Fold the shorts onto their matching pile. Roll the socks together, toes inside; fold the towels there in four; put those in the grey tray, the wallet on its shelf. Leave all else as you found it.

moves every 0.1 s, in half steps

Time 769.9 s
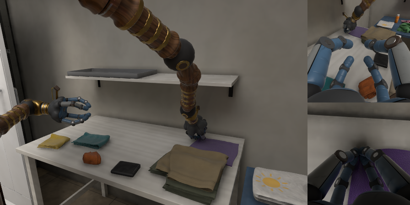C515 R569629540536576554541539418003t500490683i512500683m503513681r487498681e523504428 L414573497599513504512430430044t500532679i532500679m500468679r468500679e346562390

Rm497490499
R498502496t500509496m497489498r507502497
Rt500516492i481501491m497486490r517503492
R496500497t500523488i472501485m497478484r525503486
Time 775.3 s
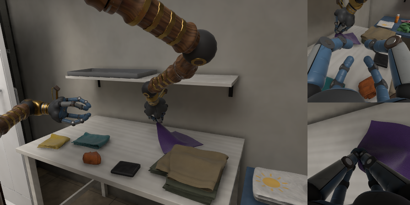C515 R507600541516576563516561422001t500493683i509501683m503513682r488500681e537499413 L414573497599513504512430430044t500532679i532500679m500468679r468500679e346562390

R462468484502510517500
R461466482500508518500
R462464479499508516500
R465462480499510516500
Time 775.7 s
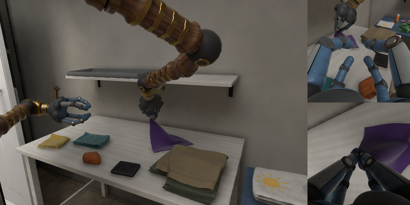C515 R498592537510578562501562422001t500493682i509501683m503513682r488500681e539499409 L414573497599513504512430430044t500532679i532500679m500468679r468500679e346562390

R466464477500510518500
R467464476500510518500
R471462475500510518500e507508478
R474456475498510517500e510502479
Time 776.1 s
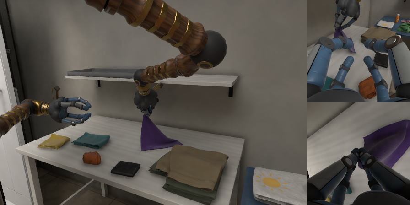C515 R491585532505578562486562423001t500493682i509501683m503513682r488500681e542501404 L414573497599513504512430430044t500532679i532500679m500468679r468500679e346562390

R474460471495508516500
R474462471494510514500
R474464471494510514500
R472462472492510515500
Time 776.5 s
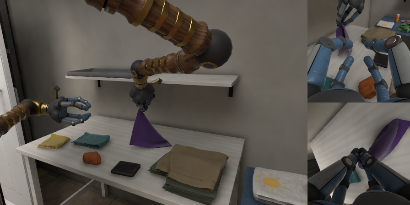C515 R485576525500581559473557422001t500493682i509501683m503513682r488500681e544500400 L414573497599513504512430430044t500532679i532500679m500468679r468500679e346562390

R473460469492512515500
R474460466495512516500
R476458467495510516500
R477458469492510515500
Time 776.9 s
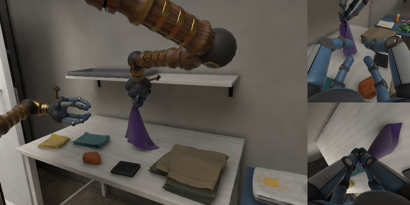C515 R479567518495583556460549423001t500493682i509501683m503513682r488500681e546500396 L414573497599513504512430430044t500532679i532500679m500468679r468500679e346562390

R479456473492510515500
R483458475492510515500
R486454478492512515500
R486454478491512514500
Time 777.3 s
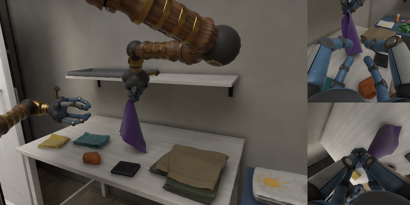C515 R476558513490585552448540424000t500493682i510501683m503513682r488500681e547498394 L414573497599513504512430430044t500532679i532500679m500468679r468500679e346562390

R487450480489512510500
R488450481487512509500
R487448484488512511500
R489448488488512511500
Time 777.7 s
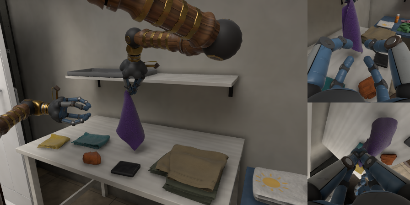C515 R474549509488588546439530427000t500493682i510501683m503513682r488501681e548494396 L414573497599513504512430430044t500532679i532500679m500468679r468500679e346562390

R492450489489510508500
R493456490490508507500
R494468492492506506500
R495478494496504505500
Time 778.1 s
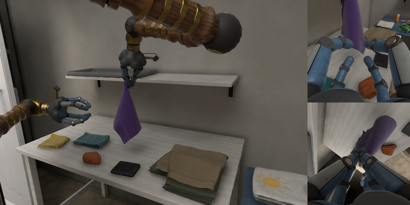C515 R472538506485590540432520430000t500493682i510501683m503513682r488501681e549490399 L414573497599513504512430430044t500532679i532500679m500468679r468500679e346562390

R498488496
R499494498498502501500
hold
hold
